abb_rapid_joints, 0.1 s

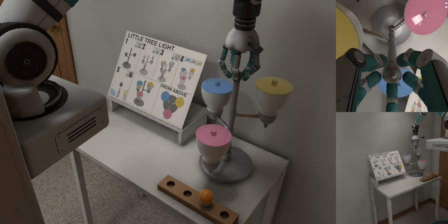R joints 19 43 85 0 53 -102, 640 -201 383, 0 0 -100, 12 99 0, 33, tips 0 -25 146, 23 -8 146, 14 20 146, -14 20 146, -24 -8 146. Torso joints 870. Base. Camera -235 -526 845, 69 46 -55, 56 -83 0
MoveAbsJ [19.2,42.7,84.7,-0.1,52.6,-102.1], vmax, fine, tool0;
g_MoveTo 33.1;
Set_thumb [0.0,-24.5,146.4];
Set_index [23.5,-8.2,146.3];
Set_middle [14.3,20.4,146.2];
Set_ring [-14.2,19.7,146.4];
Set_little [-23.6,-7.8,146.4];
Set_torso [870.4];
Set_base [0.0,0.0,0.0];

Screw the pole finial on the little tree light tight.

MoveAbsJ [19.2,42.8,84.7,-0.1,52.6,-102.5], vmax, fine, tool0;
g_MoveTo 32.6;
Set_thumb [0.0,-24.6,146.4];
Set_index [23.6,-8.6,146.2];
Set_middle [14.3,20.5,146.1];
Set_ring [-14.0,19.6,146.4];
Set_little [-23.5,-7.7,146.3];
Set_base [0.0,-0.1,0.0];
